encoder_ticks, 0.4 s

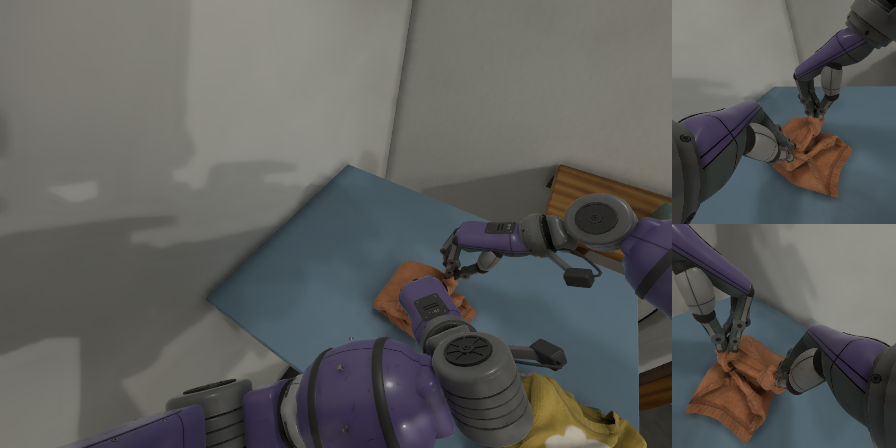R joints 76 57 -71 95 107 -47 -44, 475 -161 83, -7 19 -98, 42 89 14, 0, tips 15 40 124, 21 52 126, 3 50 125, -13 47 122. L joints 45 -2 -70 110 -28 -107 89, 387 -114 85, 25 -19 -95, -89 -42 -15, 0, tips 16 -41 126, 24 -53 126, 5 -49 126, -12 -47 121. Torso joints 460. Base. Head 8 48. Camera 151 11 546, 66 9 -74, 14 -99 0
2914,2702,1237,3127,3265,1518,1544,0,15,40,124,21,52,126,3,50,125,-13,47,122,2559,2026,1247,3296,1734,836,3066,0,16,-41,126,24,-53,126,5,-49,126,-12,-47,121,460,0,0,2048,2139,2593

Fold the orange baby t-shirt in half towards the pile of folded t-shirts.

2912,2709,1223,3124,3245,1511,1549,0,21,81,98,18,24,111,5,39,118,-13,48,122,2574,2012,1227,3256,1775,830,3125,0,18,-67,116,20,-36,119,5,-41,122,-12,-47,121,460,0,0,2048,2139,2593
